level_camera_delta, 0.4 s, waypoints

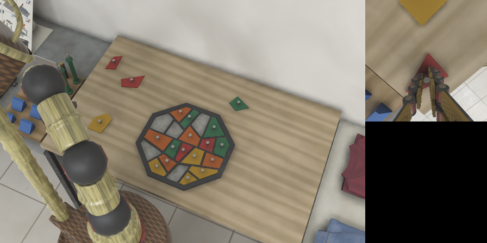R -493 1521 889, 0 100 0, 41 0 -91, 10. Base. Camera 1550, -1 85 53, 100 1 0

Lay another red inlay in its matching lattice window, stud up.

R502478499500500500490
